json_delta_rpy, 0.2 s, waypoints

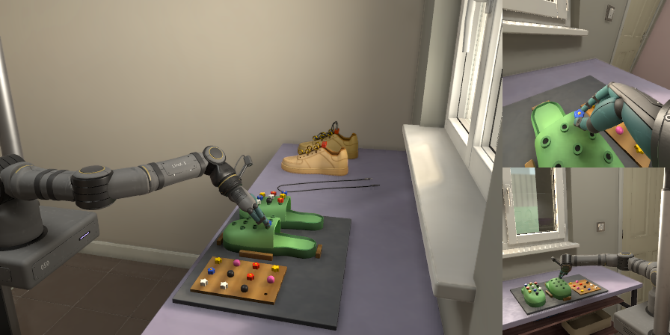R 669 204 108, 54 28 -80, 46 -89 0, 6, tips 13 27 105, 13 54 105, 5 37 56. Base. Camera 919 -798 617, -26 91 -33, 96 27 -1

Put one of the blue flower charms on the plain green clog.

{"arm": {"position": {"x": 0.7, "y": 0.0, "z": 1.4}, "grip": 0.12, "thumb": {"thumb_x": 0.0, "thumb_y": -3.0, "thumb_z": 0.0}, "index": {"index_x": 0.0, "index_y": 3.0, "index_z": 0.0}, "middle": {"middle_x": -0.1, "middle_y": 0.1, "middle_z": 0.5}}}
